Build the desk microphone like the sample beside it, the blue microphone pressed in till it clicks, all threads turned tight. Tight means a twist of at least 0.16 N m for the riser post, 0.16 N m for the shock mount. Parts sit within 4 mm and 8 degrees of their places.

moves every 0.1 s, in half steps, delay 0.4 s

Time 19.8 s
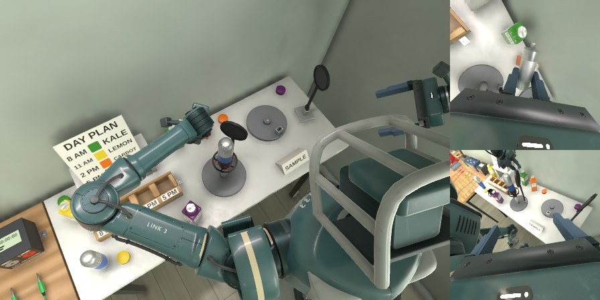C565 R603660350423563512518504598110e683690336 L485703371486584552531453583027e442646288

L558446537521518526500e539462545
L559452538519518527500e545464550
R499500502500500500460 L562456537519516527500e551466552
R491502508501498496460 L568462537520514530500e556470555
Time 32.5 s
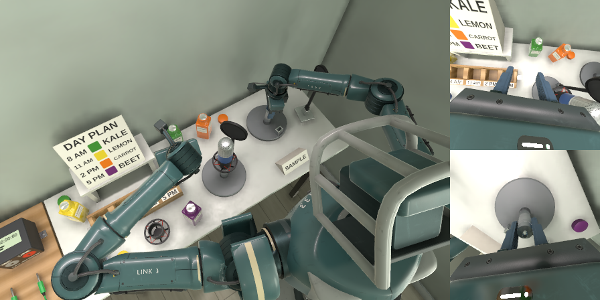C565 R550742401500600500501500600027e617670371 L468697343472582550591506541048e436656257

R498504499499606502500
R498504499499606502500
R498504499499606502500
R498504499499606502500
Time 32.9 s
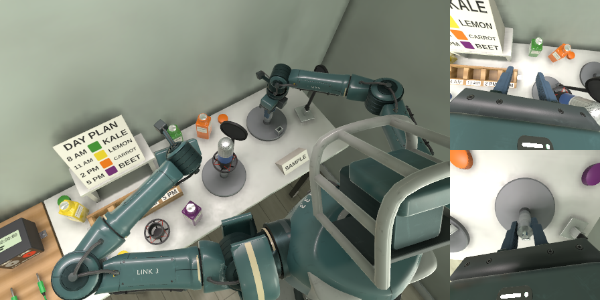C565 R550742401500600501577499564027e617670371 L468697343472582551591506541048e436656257

R498502499498606503500e503494500
R498502499498606503500
R498500499499606502500
R498500499499604502500
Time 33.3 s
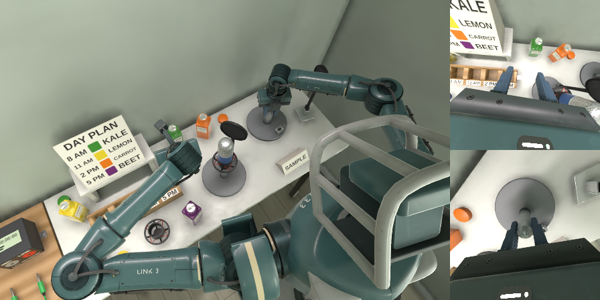C565 R550742401501600501600499501027e616670371 L468697343472582550591506541048e436656257

R498498499500604503500
R498498499500604503500
R498496499500604503500
R498496499500598503500
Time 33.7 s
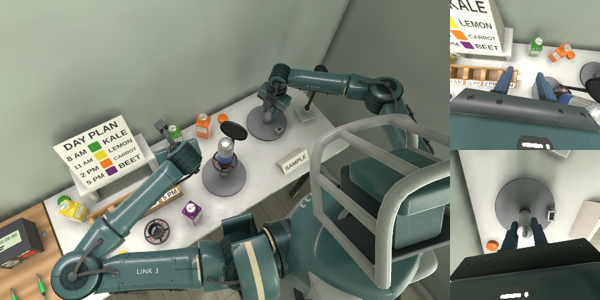C565 R550742401501600500572499430027e616669371 L468697343472582550591506541048e436656257

R498494499500562503500
hold
hold
hold
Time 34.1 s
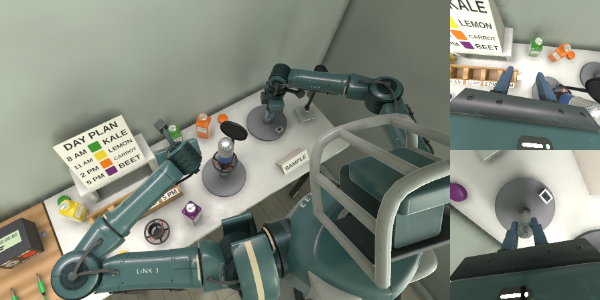C565 R550742401501600500494500400027e616669371 L468697343472582550591506541048e436656257

R498494499500456500514
R498494499502412501500
R498498499502396501500
R500502500500394500500
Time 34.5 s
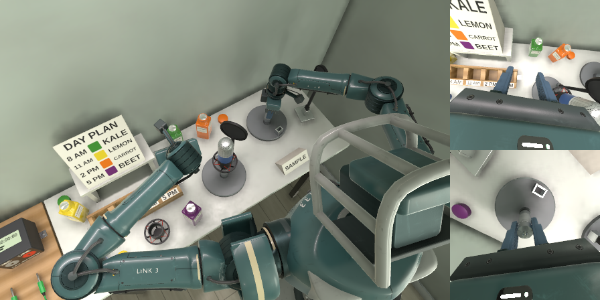C565 R550742401501600500484500401027e616669371 L468697343472582550591506541048e436656257

R500502500500394500500
R502500501500396500500
R502500501500396500500
R500500500500396500500
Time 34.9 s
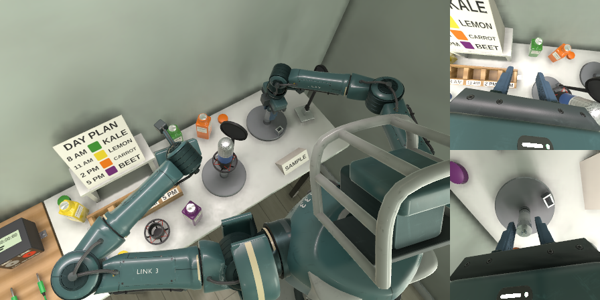C565 R550742401500600500543500410041e617669371 L468697343472582550591506541048e436656257

R500500500503394500500
R500500500503394500500
R500500500500396500500
R500502500500396500500e500496500
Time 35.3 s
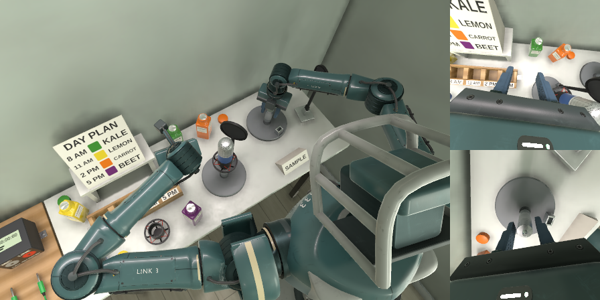C565 R550742401500600499594500467041e617670371 L468697343472582550591506541048e436656257

R500502500500396500500
R500500500500394500500
R500498500500394500500
R500500500503396500500
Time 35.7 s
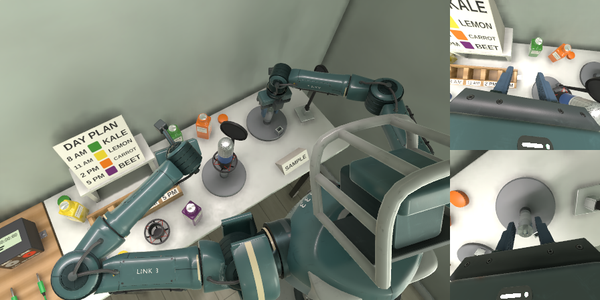C565 R550742401500600500590500543041e617670371 L468697343472582550591506541048e436656257

R500500500503396500500
R500500500500394500500
R500500500500394500500
R500502500500396500500
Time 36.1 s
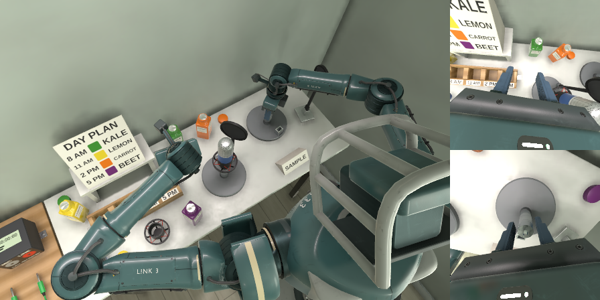C565 R550742401500600500524500597041e617670371 L468697343472582550591506541048e436656257

R500502500501396498500
R500500500501396498500
R500500500500394500500
R500500500500394500500
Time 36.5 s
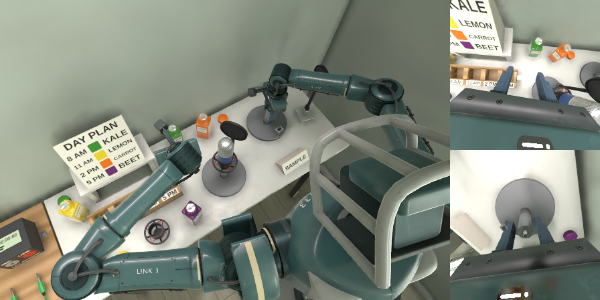C565 R550742401500600500449500586041e617671371 L468697343472582550591506541048e436656257

R502500501500396500500
R500500500500394500500
R500500500500394500500
R500500500503396500492
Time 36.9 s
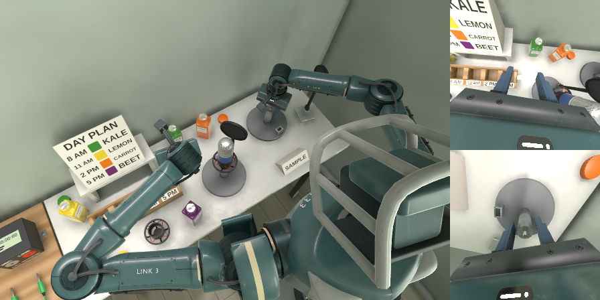C565 R550742401500600500406500534041e617671371 L468697343472582550591506541048e436656257

R500500500503396500500
R500500500500402500492
R500500500500438500492
R500500500500484500492
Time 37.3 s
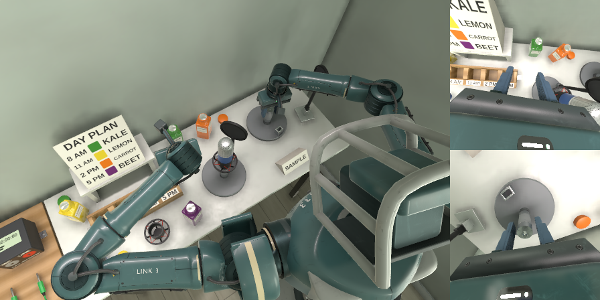C565 R550742401500600500409500458041e617671371 L468697343472582550591506541048e436656257

R498500499500542500500e500492500
R498502499500588500500
R498502499498608499492
R500502500499612502500
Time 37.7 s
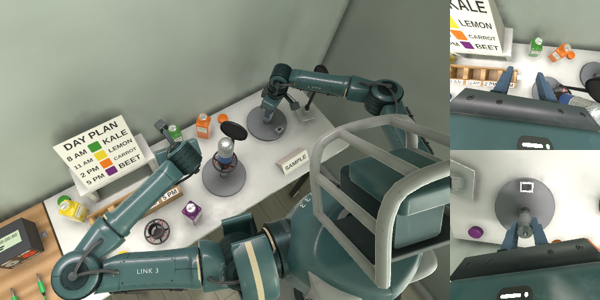C565 R550742401500600500445500417027e617672371 L468697343472582550591506541048e436656257

R500502500499614502500
R500502500499614502500
R500502500499612502500
R500502500499612502500
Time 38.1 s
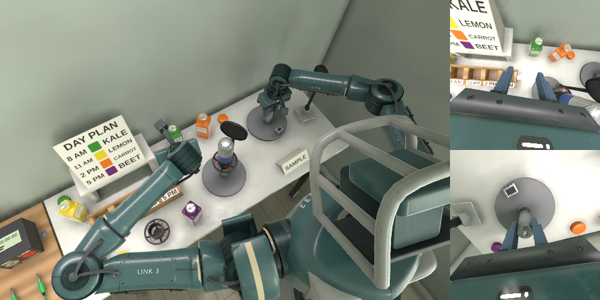C565 R550742401500600501403500475027e617671371 L468697343472582550591506541048e436656257

R500502500499612502500
R500502500499612502500
R500502500499614502500
R500502500500612503500e506494499
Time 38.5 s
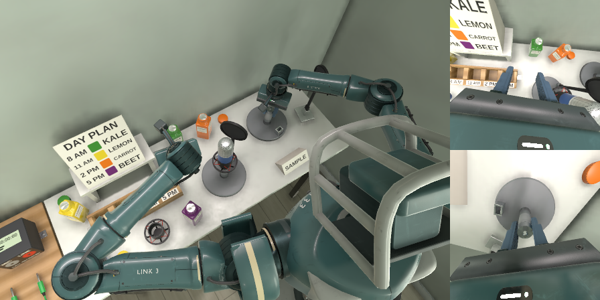C565 R550742401501600501411500546027e617671371 L468697343472582550591506541048e436656257

R500502500500612503500
R501502498500612503500
R501502498500612503500
R501502498499614502500
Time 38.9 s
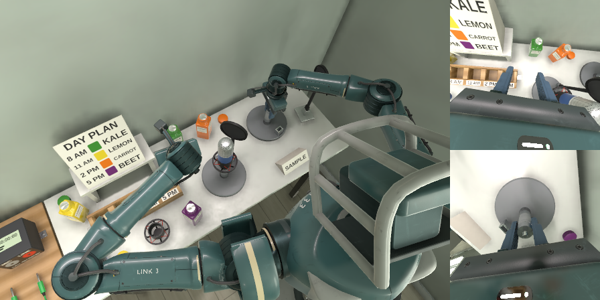C565 R550742401501600500475500597027e616671371 L468697343472582550591506541048e436656257

R501502498499614502500
R500502497499612502500
R500500497499612502500
R500500497499612502500
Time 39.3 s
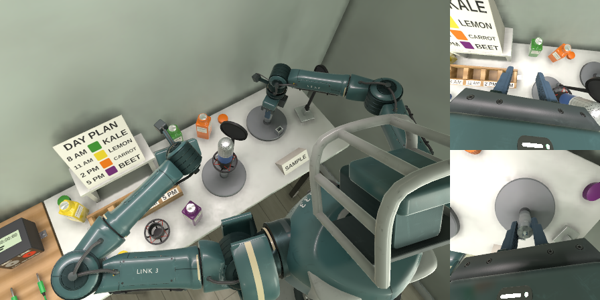C565 R550742401500600500555500584027e617670371 L468697343472582550591506541048e436656257

R500500497499612502500e503492500
R500500497499612502500
R500500497499612502500
R500500497499610502500
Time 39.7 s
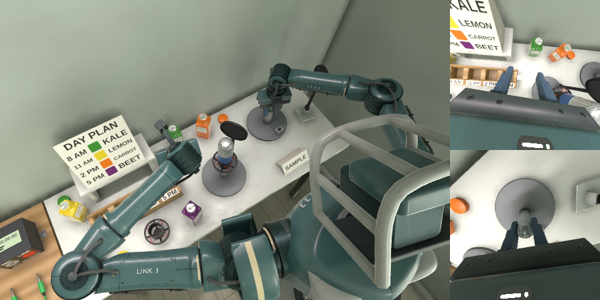C565 R550742401501600500600499505027e617670371 L468697343472582550591506541048e436656257

R498500499500612503500
R498500499500612503500
R498500499500612503500
R498500499500604503500
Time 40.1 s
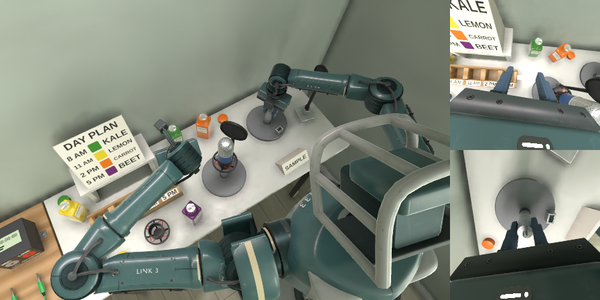C565 R550742401501600500578499437027e616669371 L468697343472582550591506541048e436656257

R498500499500566503500
hold
hold
hold
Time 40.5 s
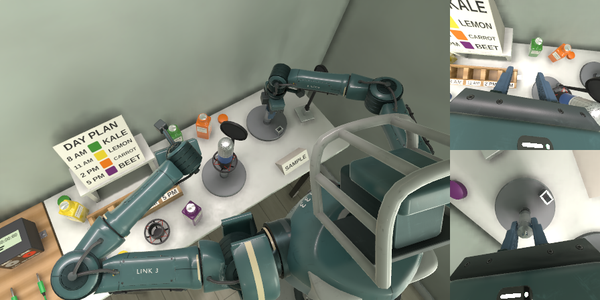C565 R550742401501600500497500400027e616669371 L468697343472582550591506541048e436656257

R498500499502454501514
R498500499502406501500
R498500499502386501500
R500500503502386501500
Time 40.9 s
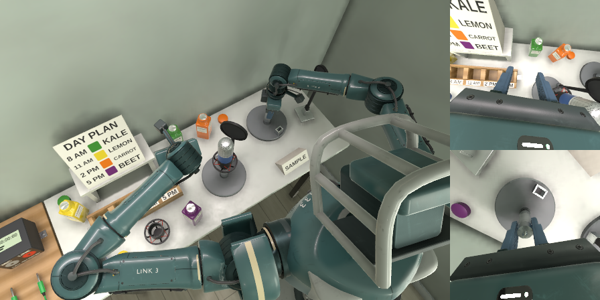C565 R550742401501600500486500401027e616669371 L468697343472582550591506541048e436656257

R500500503500388500500
R500500500500390500500
R498500499500390500500
R500500500503388500500
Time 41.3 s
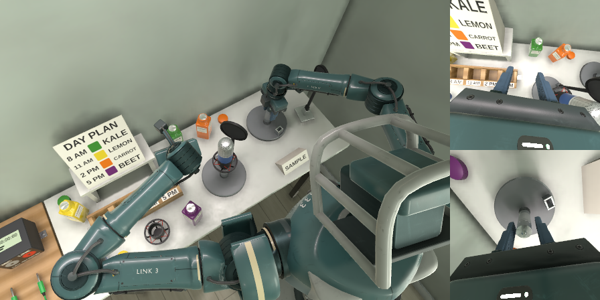C565 R550742401500600500558500419041e617670371 L468697343472582550591506541048e436656257

R500500500503386500500
R500500500500388500500
R502500501500388500500
R500502500500388500500
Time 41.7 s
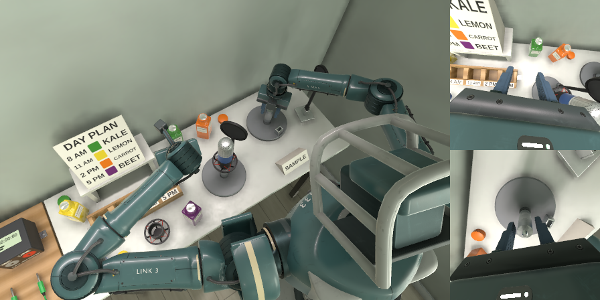C565 R550742401500600500597500477041e617670371 L468697343472582550591506541048e436656257

R500500500501388498500e497494500
R500500500501388498500
R500500500500388500500
R500500500500388500500
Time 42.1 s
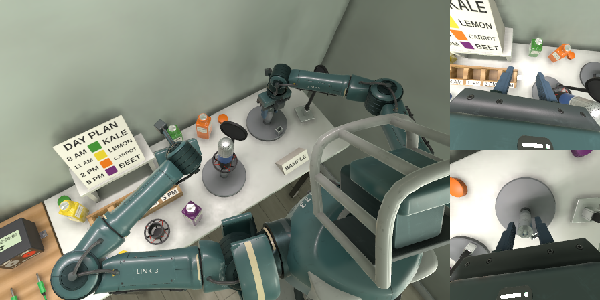C565 R550742401500600500582500557041e617671371 L468697343472582550591506541048e436656257

R500500500500388500500
R500500500500388500500
R500500500500388500500
R500500500502388501500
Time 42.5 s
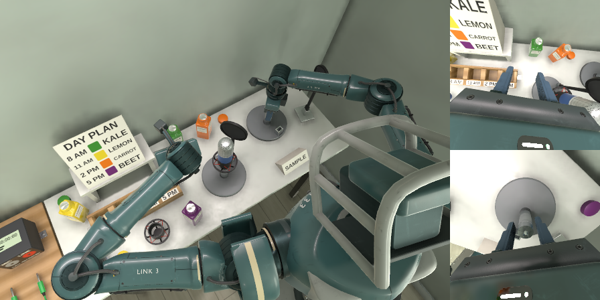C565 R550743401500600500513500599041e617670371 L468697343472582550591506541048e436656257

R500500500502388501500
R500500500501388498500
R500500500501388498500
R500500500500386500500
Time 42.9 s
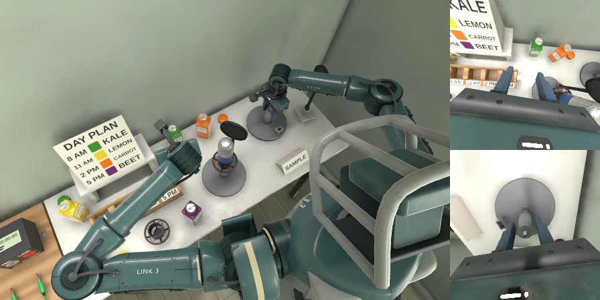C565 R550742401500600500435500576041e617671371 L468697343472582550591506541048e436656257

R502500501500388500500
R500500500500388500492
R500500500501388498500e497494500
R500500500501396498492
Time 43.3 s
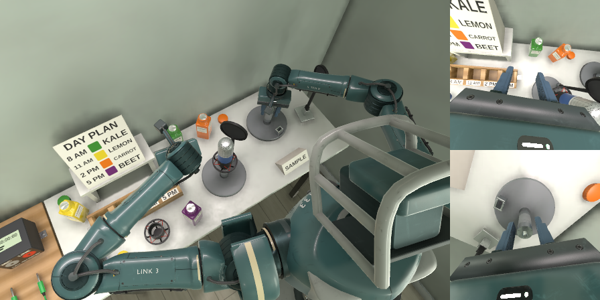C565 R550742401500600500400500503041e617671371 L468697343472582550591506541048e436656257

R500500500500434500492
R500500500500484500492
R500500500500542500500
R500502500499588502500
